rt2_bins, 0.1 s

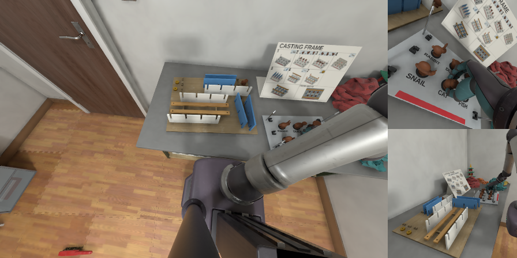R 336 -378 46, 3 -3 -100, 99 11 3, 23, tips 14 27 124, 24 65 125, 6 65 125, -10 43 56, -22 42 51. Base. Camera 3 161 671, 44 6 -90, 14 -99 0

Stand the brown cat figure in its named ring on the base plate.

0 128 128 128 129 129 128 234 128 128 128 128 128 128 128 128 128 128 128 128 128 128 128 128 128 128
